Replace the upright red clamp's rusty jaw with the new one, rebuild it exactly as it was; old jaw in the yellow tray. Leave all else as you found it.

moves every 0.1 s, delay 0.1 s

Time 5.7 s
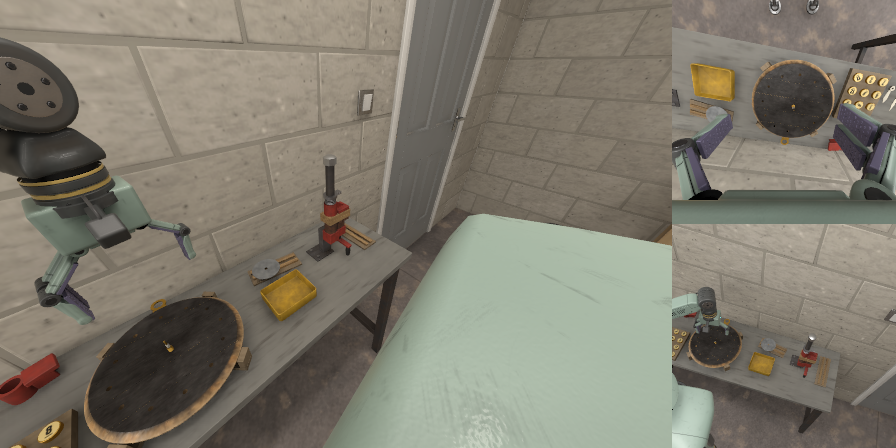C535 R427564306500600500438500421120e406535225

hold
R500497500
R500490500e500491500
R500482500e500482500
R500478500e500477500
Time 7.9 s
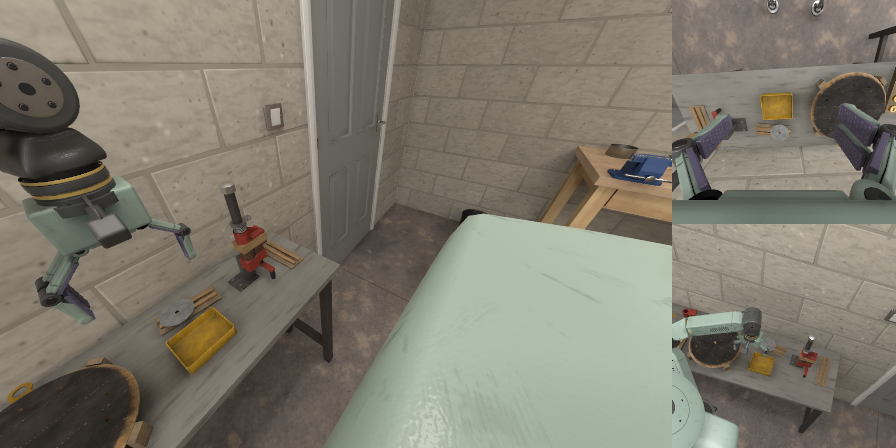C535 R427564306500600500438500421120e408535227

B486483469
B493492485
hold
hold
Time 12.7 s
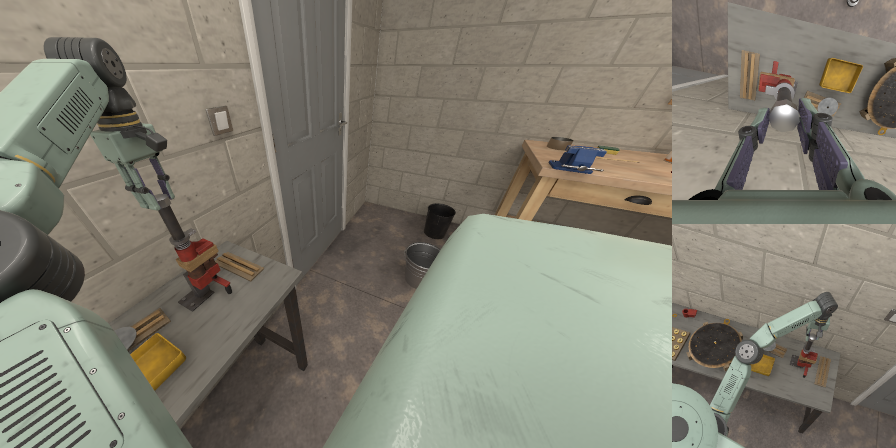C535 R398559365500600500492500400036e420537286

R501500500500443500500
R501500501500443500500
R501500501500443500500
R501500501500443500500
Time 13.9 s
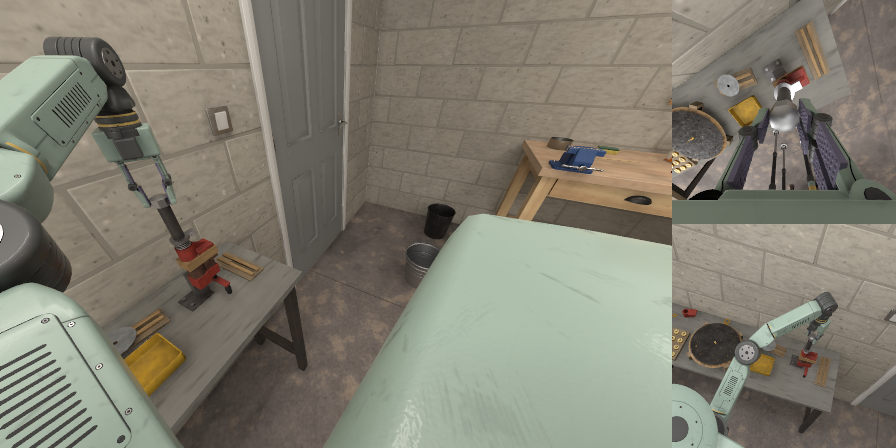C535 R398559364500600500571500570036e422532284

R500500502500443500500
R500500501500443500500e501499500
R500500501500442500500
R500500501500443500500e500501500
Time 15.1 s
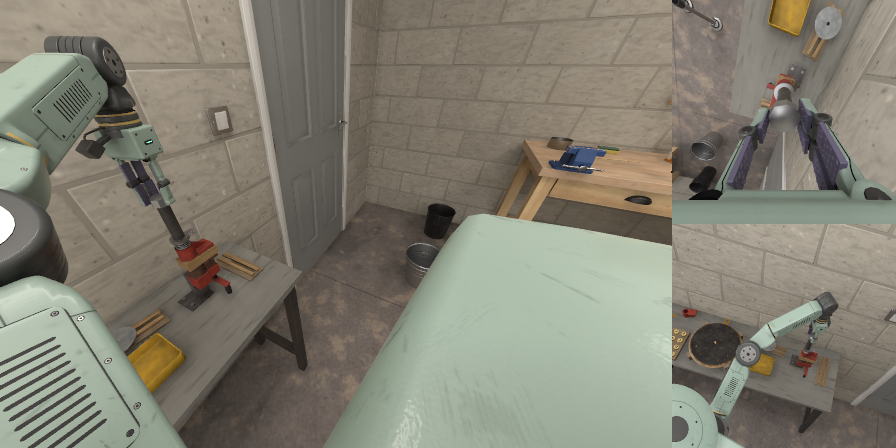C535 R398559365500600500401500513036e423531284

hold
R500500500500501500510
R500500500500505500500
R500500500500524500500
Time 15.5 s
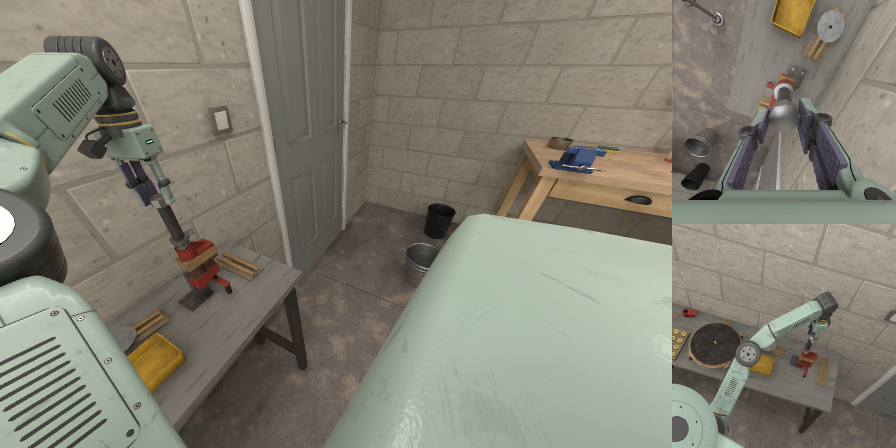C535 R398559365500600500401500512037e423531284

R499500500500544500500
R500500500500555500500
R500500500500558500500
R500500500500559500500
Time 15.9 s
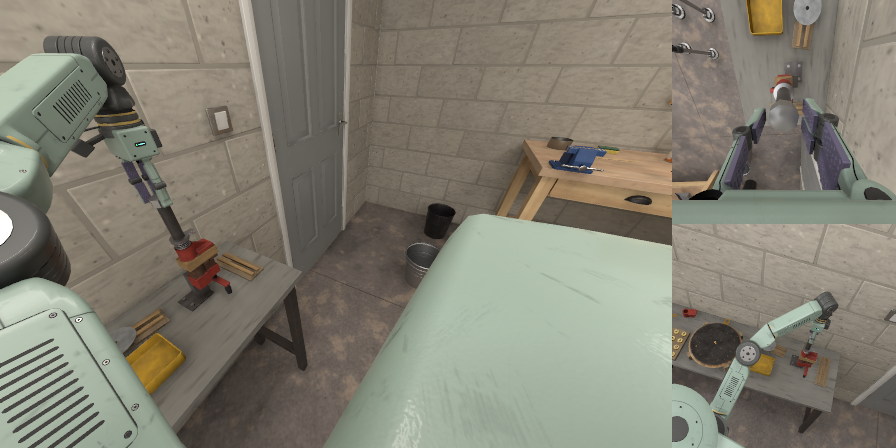C535 R398559365500600500419500559046e422532285

R500500500500559500500
R500500500500558500500
R500500500500558500500
R500500500500558500500
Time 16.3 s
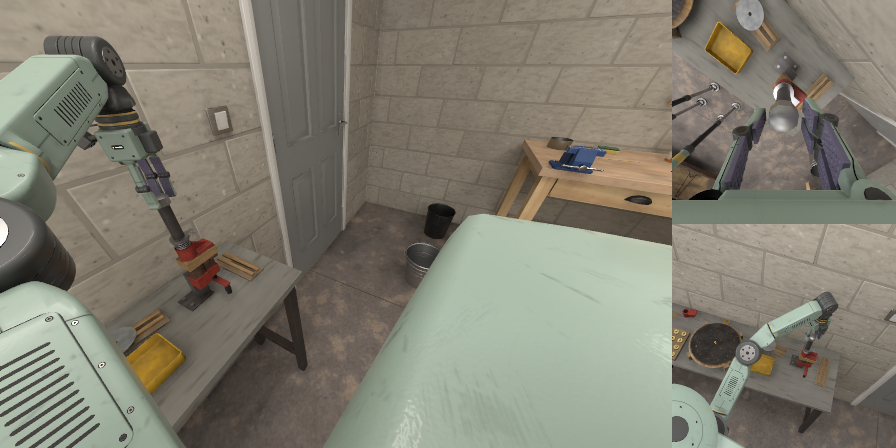C535 R398559365500600500501500600046e421534285

R500500500500557500500
R500501500500558500500
R500501500500558500500
R500500500500557500500
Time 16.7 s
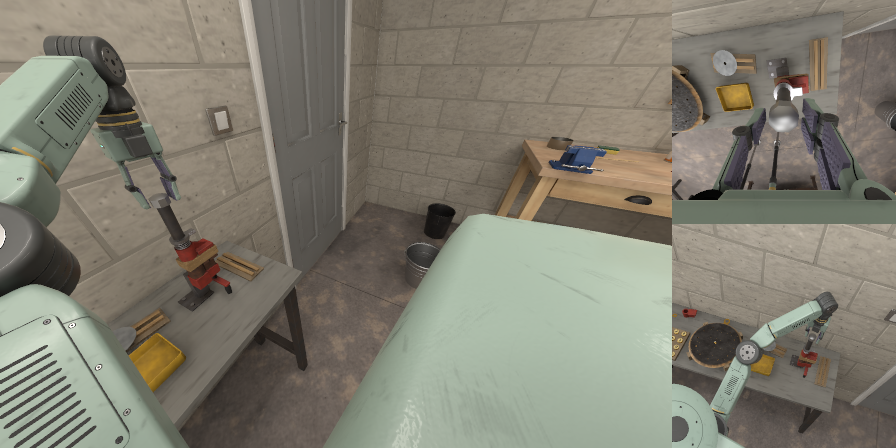C535 R398559365500600500574500568046e420536286

R500499500500558500500
R500500500500558500500
R500500500500557500500
R500500500500557500500
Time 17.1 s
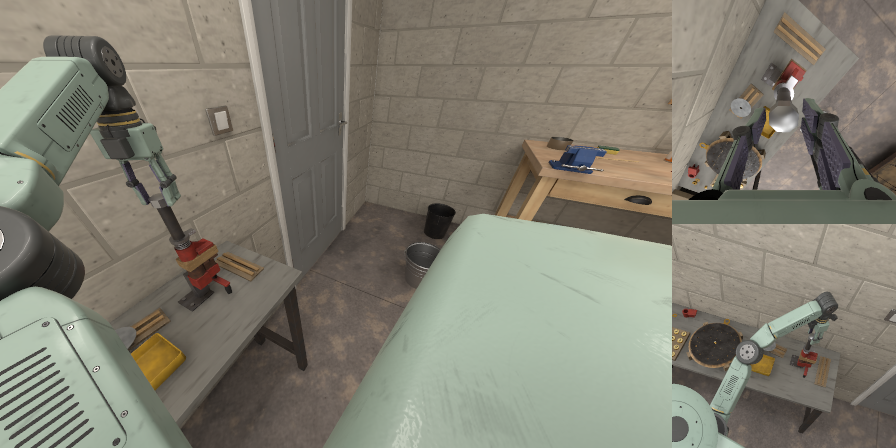C535 R398559365500600500600500491046e420537286

R500500500500557500500
R500500500500558500500
R500500500500557500500
R500500500500559500500
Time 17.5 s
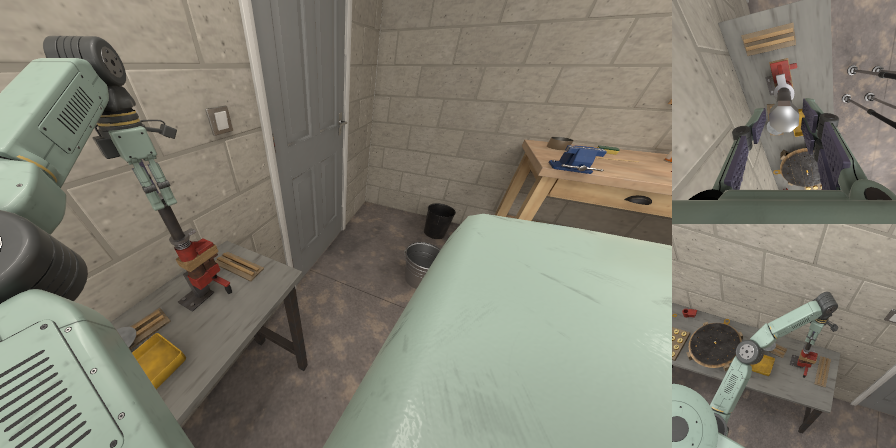C535 R398559364500600500562500422046e419538286

R500500500500559500500
R500500501500558500500
R500501501500558500500e501499500
R500500500500558500500
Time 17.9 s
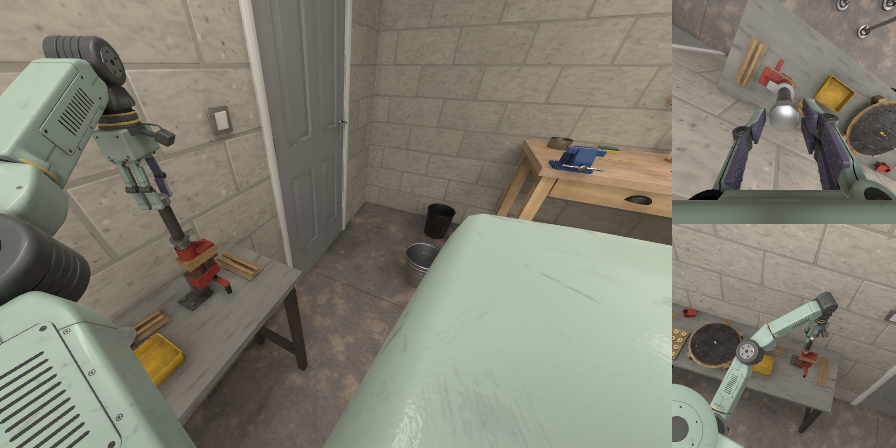C535 R398559365500600500484500401046e419539287

R500500499500557500500
R500500500500558500500
R500501500500555500460e501498500
R500500500500535500460
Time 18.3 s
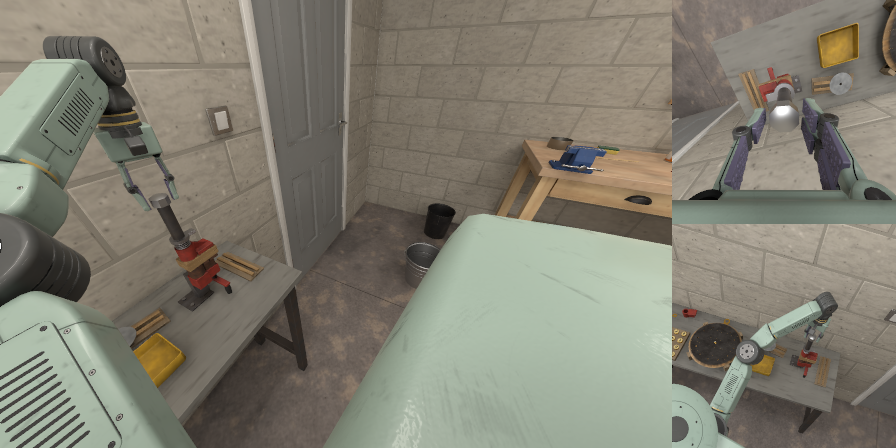C535 R398559365500600500417500444046e419538287

R500499500500509501460
R500499500500479500460
R500499500500456500500
R500499500500444500500
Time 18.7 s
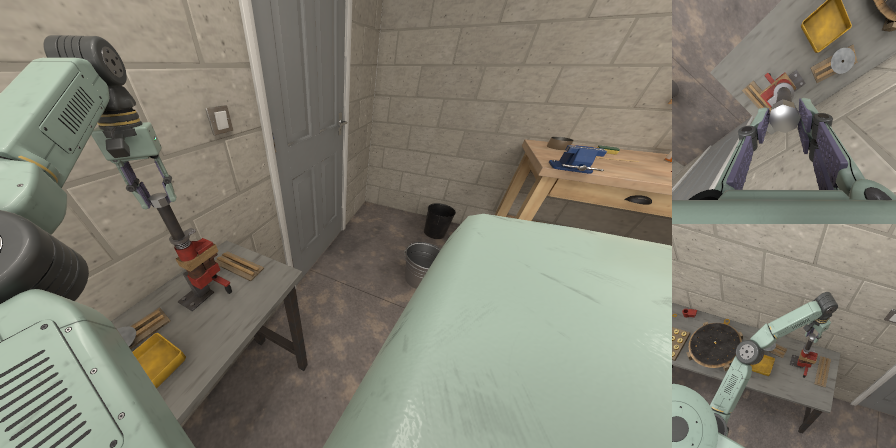C535 R398559365500600500417500445036e420537286

R500499500500441500500
R500499500500442500500
R500500500500441500500
R500500500500443500500
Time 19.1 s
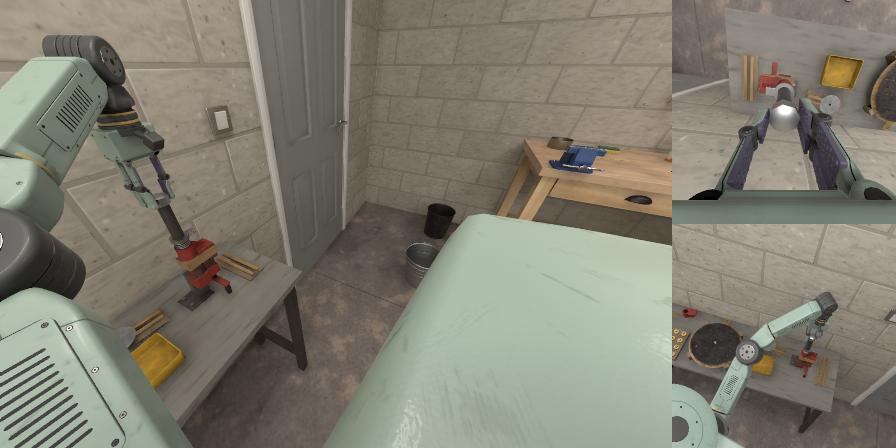C535 R398559365500600500475500403036e420537286

R501500500500443500500
R501500501500442500500
R501500501500442500500
R501500501500441500500
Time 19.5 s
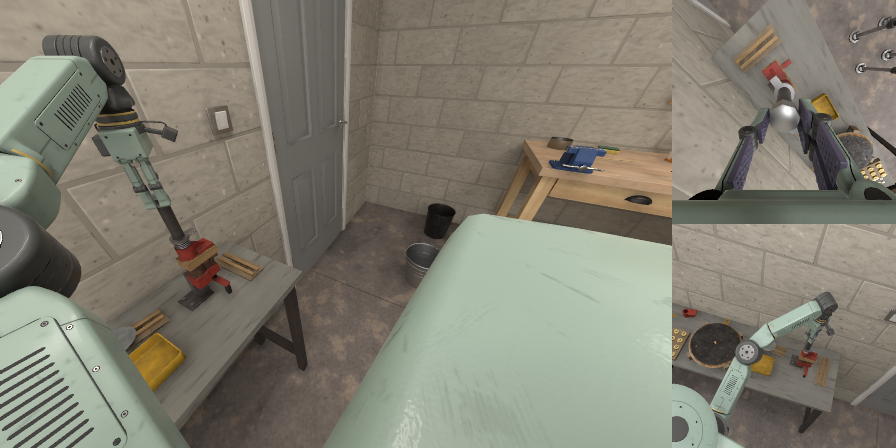C535 R398559365500600500561500421036e421535286

R500500501500441500500
R500500501500442500500
R500500501500442500500
R500500501500442500500
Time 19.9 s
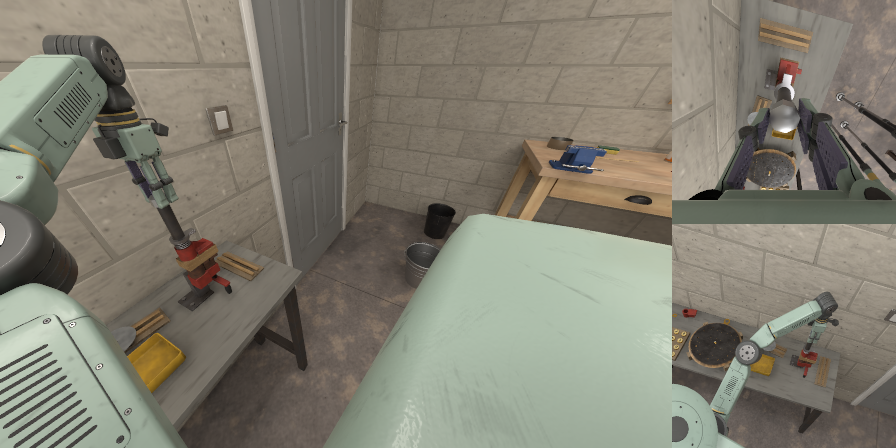C535 R398559364500600500600500492036e421534285

R500500501500442500500
R500500501500442500500
R500500501500443500500
R500500501500442500500
